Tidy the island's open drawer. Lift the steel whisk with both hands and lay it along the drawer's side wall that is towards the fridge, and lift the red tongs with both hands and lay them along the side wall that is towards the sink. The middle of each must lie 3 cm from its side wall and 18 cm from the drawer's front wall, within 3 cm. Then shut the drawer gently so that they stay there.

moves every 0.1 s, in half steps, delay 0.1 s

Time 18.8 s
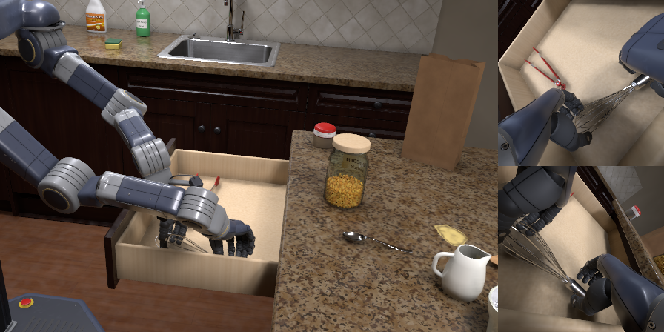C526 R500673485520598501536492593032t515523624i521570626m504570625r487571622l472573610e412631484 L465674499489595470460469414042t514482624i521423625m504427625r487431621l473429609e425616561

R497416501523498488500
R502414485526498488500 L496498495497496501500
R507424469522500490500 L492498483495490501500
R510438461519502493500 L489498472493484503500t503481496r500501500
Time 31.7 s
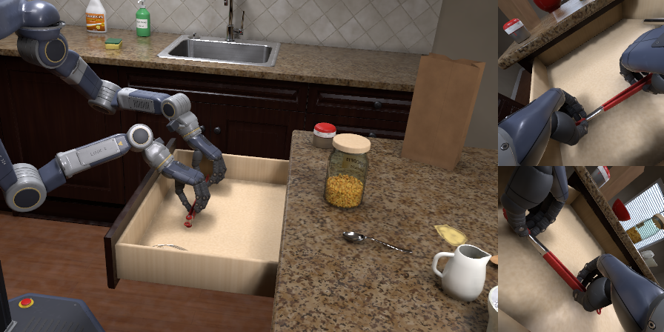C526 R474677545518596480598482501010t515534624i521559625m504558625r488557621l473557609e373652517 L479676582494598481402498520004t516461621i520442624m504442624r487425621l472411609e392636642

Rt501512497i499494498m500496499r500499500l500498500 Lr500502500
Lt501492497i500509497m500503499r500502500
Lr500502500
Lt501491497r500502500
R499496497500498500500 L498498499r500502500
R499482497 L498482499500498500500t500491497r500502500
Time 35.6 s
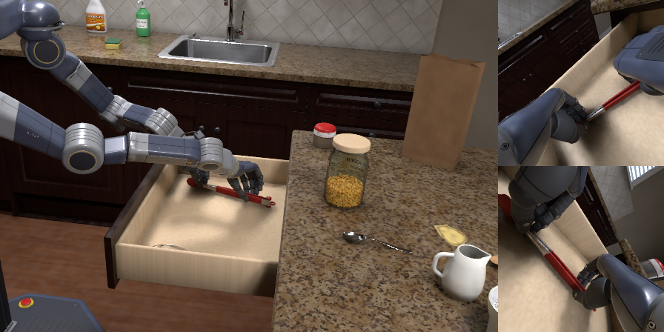C526 R510676566538592505531482593010t515534624i521559625m504559626r488555620l473555609e412624515 L476676580517598489451499413002t517461622i522443625m505444625r488438620l472411609e406642622

R492472483t500497500i500504500m500504500r500505500l500505500
R485450470500498500500t500493500i500508500m500508500r500509501l500509500
R479432457t500486500i500516499m500515499r500514501l500520500
R477420449500500500500t499487500m500514500r500512501l500518500 L498504499499500502500
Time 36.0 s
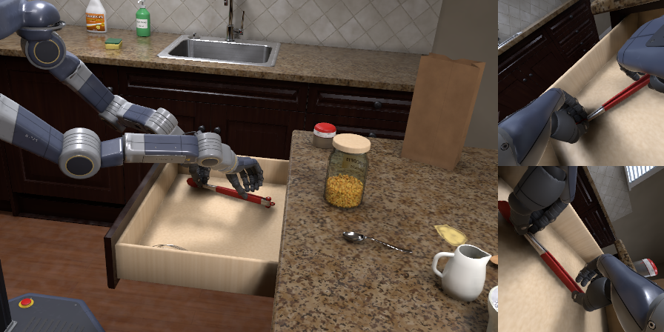C526 R508669561539592505531482593022t516528625i521565626m504565626r488563621l472562610e408630514 L475676580517598489450498413002t517461622i522443625m505444625r488438620l472411609e406642622

R482410452502508504500i500509500m500510500r500512501l500514500 L498504499499492502500
R489412460505514508500m500504500l500506499 L500504500502484501500i499512495m500502499
R495436462505522510500r500505500e506490506 L503504502502478501500
R501462461508530514500 L505504503499474502500
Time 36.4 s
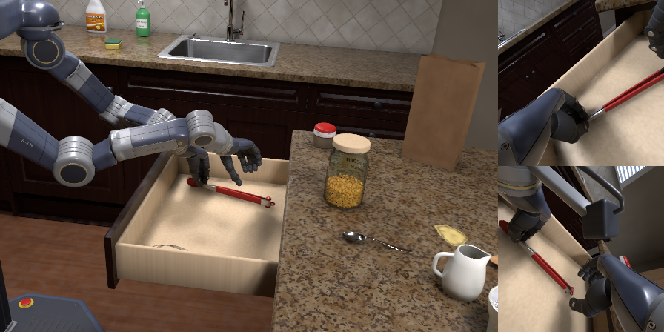C526 R505651552537593504538481590045t515517625i521577625m504577626r488576622l472579609e407631514 L476676580517598491458499409002t517461622i522444625m505444625r488438620l472411609e408641619

R501476463510534515500 L505504503500474500500
R501478461509534512500 L506504501500474500500
R489482449507534511500 L506504501500478500500
R476484436508536510500 L506504501500482500500t502488495i498511496m500506498
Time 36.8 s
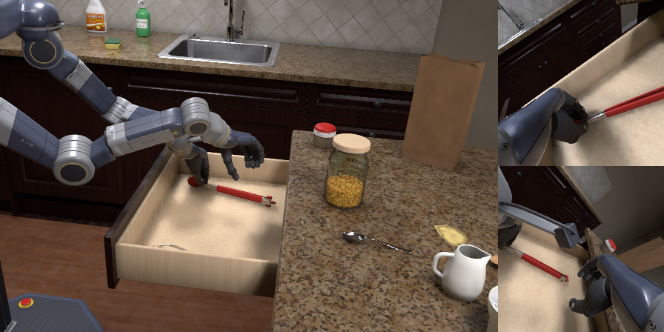C526 R505646544529596503559480578046t515517625i521577626m504578625r488577621l472580609e407631514 L477676581518598494475498403002t515460622i522444625m505442626r488438621l472411609e410641616

R461486425507534504500 L504504500500486500500
R452486414506534501500 L504504500500490500500
R446488408504534500500 L503504499500494500500
R443488409504534500500 Lt505488496i500509496
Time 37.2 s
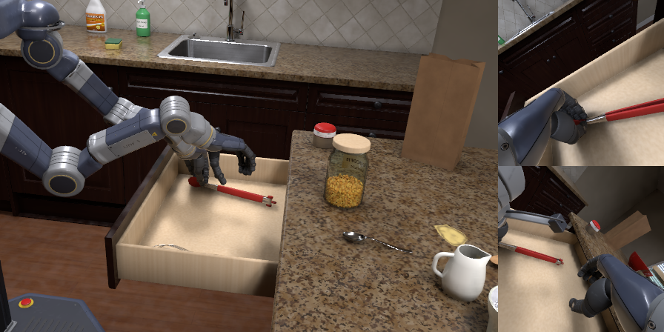C526 R496642525526597501580478556046t515517625i521577626m504578625r488577621l472580609e398641511 L477676581519598496486499401002t513461621i520445625m504441626r487436621l472411609e413640612

R443490409504532500500e464532490
R444490407504532500500e467526492
R446488408504532500500
R446488408504534500500
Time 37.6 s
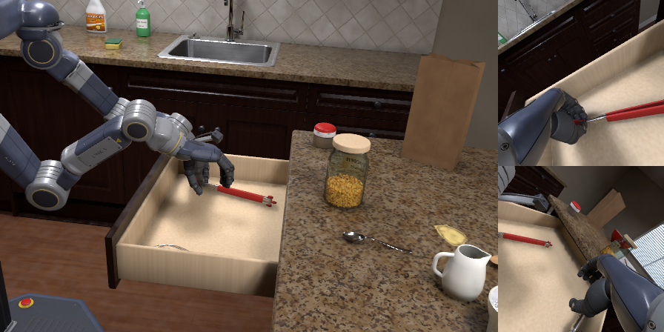C526 R485640508526596499590476536046t515517625i521577626m504578625r488577621l472580609e392646509 L477676581519598496487499401002t514461622i521444625m504441626r487436621l472411609e413640612

R444488407504534500500 Lt506487496m500507497r500502500
R444488407504534500500 L502504501
R446490408504532500500
R445490410504532500500
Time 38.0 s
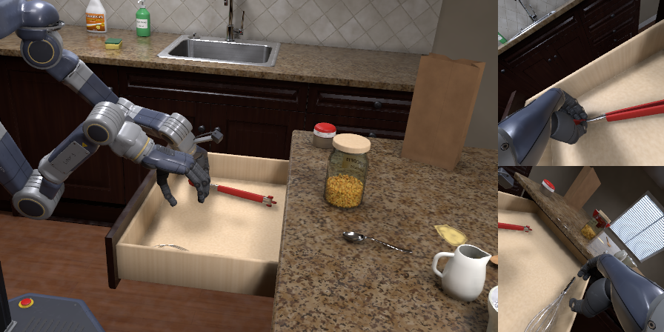C526 R471637485526596496596474508046t515517625i521577626m504578625r488577621l472580609e386651504 L477676581519598496487499401002t514460622i521444625m504441626r487436622l472411609e413640612

R445488410504534500500e496504491
R446488411504532500500e502502492 Lt507487495m500508496r500503499
R451490419503530499500e506500490
R458490427503528499500e509498489 Le505496503
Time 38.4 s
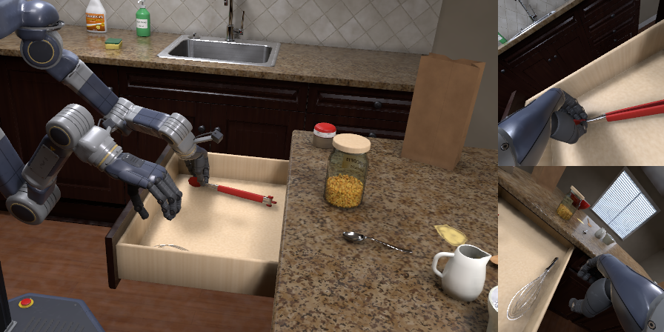C526 R460635465526596493595474483046t515517625i521577626m504578625r488577621l472580609e385652502 L477676581519598496487499401002t514460622i521444625m504441626r487436622l472411609e413640612

R463492438504522500500
R469492451502518501500
R483496473500510500500
R495498492 Lt508487495r500502500
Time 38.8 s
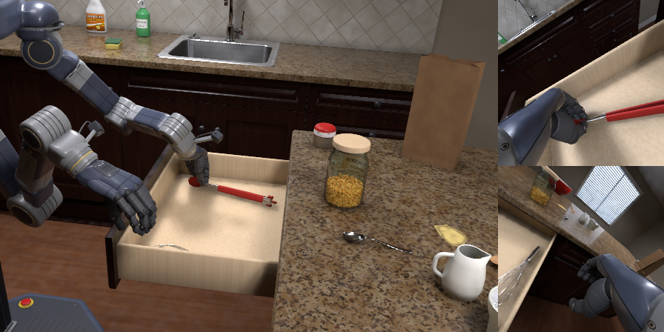C526 R452633453525597491591474468046t515517625i521577626m504578625r488577621l472580609e387651500 L477676581519598496487499401002t514460622i521444625m503441626r487436621l472411609e413640613

hold
hold
hold
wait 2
R499500502
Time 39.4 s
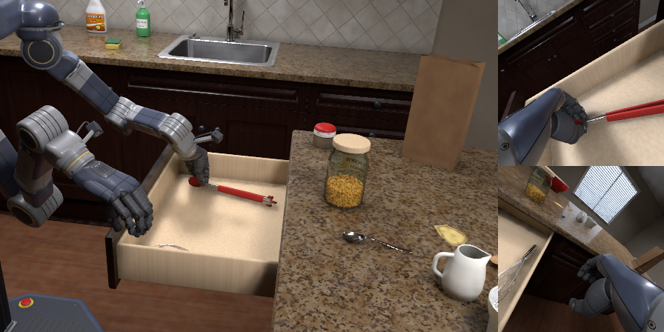C526 R452633453525597491591474468046t515517625i521577626m504578625r488577621l472580609e387651500 L477676581519598496487499401002t514460622i521444625m503441626r487436622l472411609e413640613

hold
Lt509487495m501509496r500503499
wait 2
L500500500
hold
L499500502
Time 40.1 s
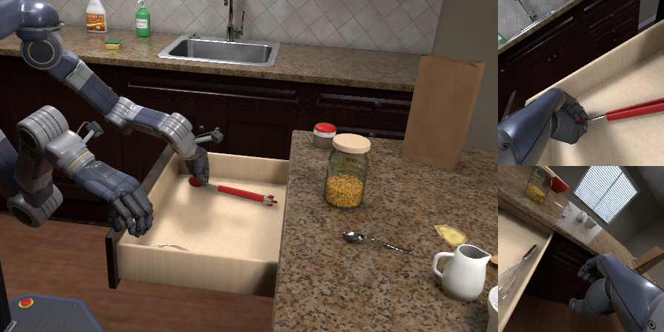C526 R452634453525597491591474468046t515517625i521577626m504578625r488577621l472580609e387651500 L478676581519598496487499401002t516460622i521444625m504441626r487436622l472411609e413640613

hold
L497498501
L498498499500500500500
hold
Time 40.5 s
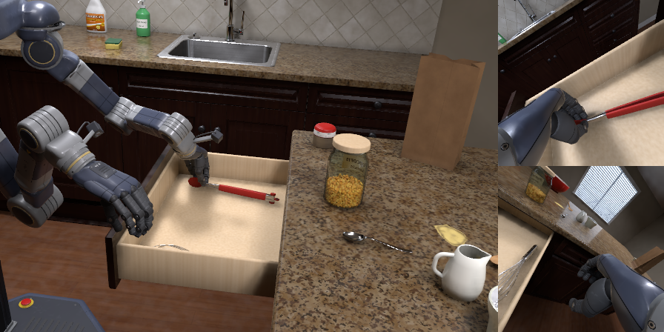C526 R452633453525597491591474468046t515517625i521577626m504578625r488577621l472580609e387651500 L477676581519598496486499401002t517461622i521444625m504443625r487438621l472411609e413640613

Lt506487495i499511496r500501500
hold
Lt505489496i499509497m500505498
L500502500t502496499i500503499m500502499
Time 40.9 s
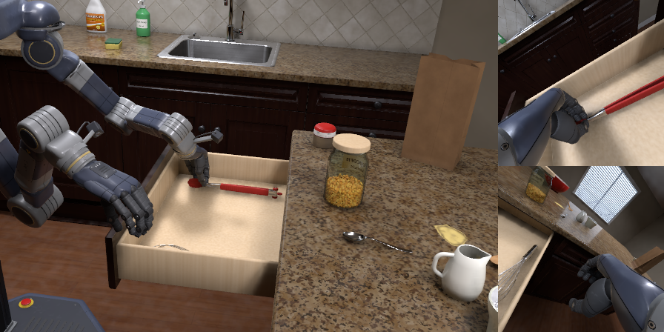C526 R452633453525597491591474468046t515517625i521577626m504578625r488577621l472580609e387651500 L477676581519598496486499401002t518461622i520444625m504444625r487439621l472411609e413640613

L501504498500498500500t500501500i500499500m500499500r500499500
L501504498t500502500i501498500m500498500r500497500l500498499
Lt501503500i500497500m500497500r500496500l500497499
Lt501503500i500496500m500496500r500495500l500496499
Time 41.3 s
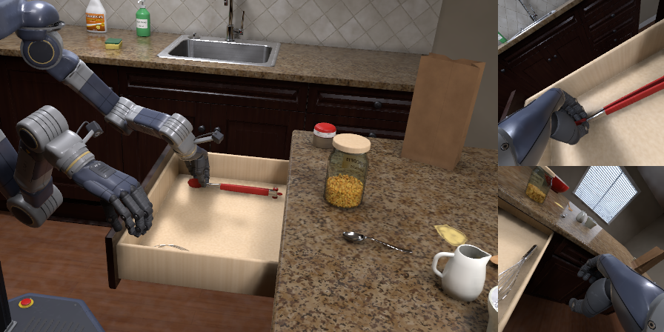C526 R452633453525597491591474468046t515517625i521577626m504578625r488577621l472580609e387651500 L478676581519598496487499401008t517465622i521441625m504441626r487437621l472411609e413640612

Lt499514501i500486499m500485499r500490500l500492497
R499498502 Lt498527502i500475499m500478500r500481500l500489495
Lt498539500i500471500m500475500r500475500
Lt498539496i500478500m500482500r500478500l500492496
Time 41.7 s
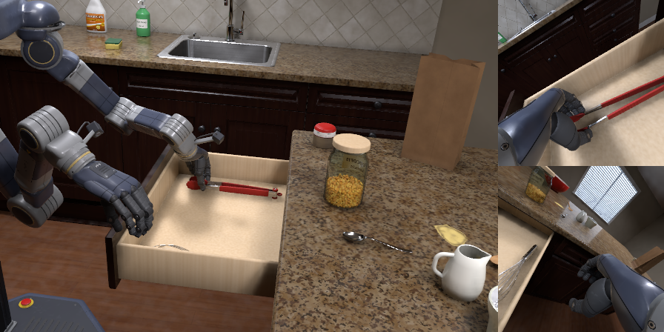C526 R452633453525597491591474468046t515517625i521577626m504578625r488577621l472580609e387651500 L478676581519598496487499401058t516492625i521418625m504420626r487418621l472400605e413640612

Lt499529494i500489500m500484499r500483500
Lt499504499m500491499r500495500l500497498
Lt500488503m500496500r500501500
Lt500483504m500501500
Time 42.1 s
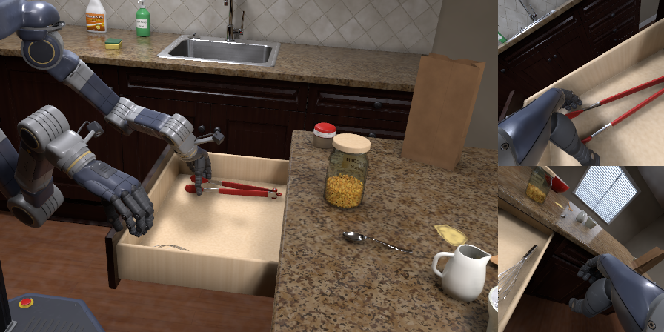C526 R452633453525597491591474468046t515517625i521577626m504578625r488577621l472580609e387651500 L478676581519598496487499401092t515514621i521407625m504405625r487403621l472397603e413640612

hold
L497498498m500501500
L498496496
L498482496l499499500
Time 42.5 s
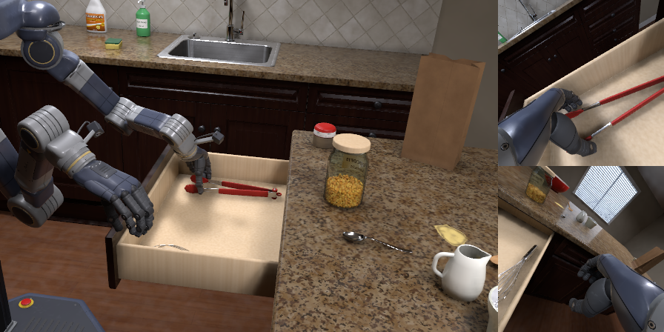C526 R452633453525597491591474468046t515517625i521577626m504578625r488577621l472580609e387651500 L478676580519598496487498401078t515500624i521407625m504407625r487406621l473398604e414640612

L499464495l499500500
L511462481l500502501
L525470466503500499500l500504502e542466474
L533484457505500499500l500505502e546462463
